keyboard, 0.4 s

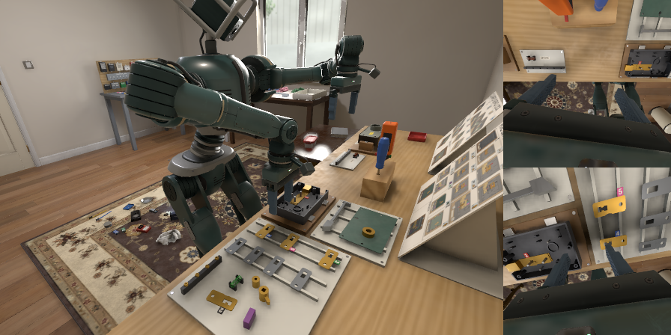R 67 385 596, 0 100 1, -61 0 -79, 66. L 307 209 883, -1 100 1, -77 0 -64, 110. Base. Camera 454, -1 42 91, 100 3 0

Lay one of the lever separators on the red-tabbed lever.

R> a42 f1 s71
